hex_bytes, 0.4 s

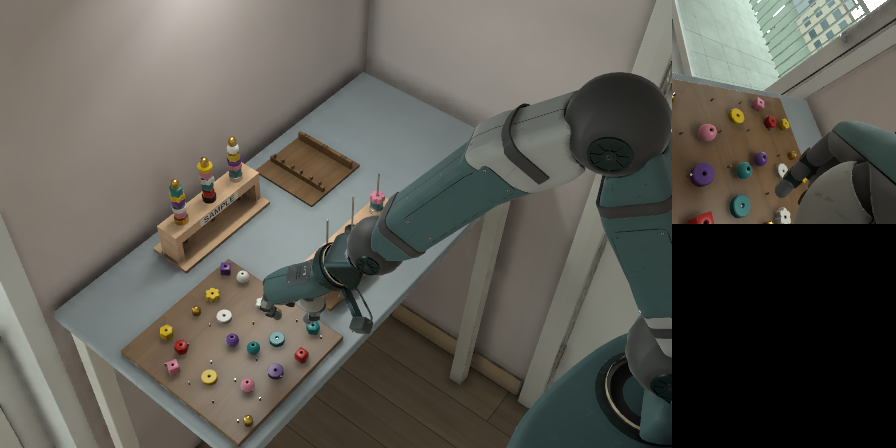R -49 999 721, 1 98 19, -99 -1 12, 18, tips 15 24 124, 15 71 126, 6 44 74. Base. Camera 1090, 1 74 67, 100 -2 0

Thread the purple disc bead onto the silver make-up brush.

A878DC9657D9842717CF0800800800800800800800800800800800800
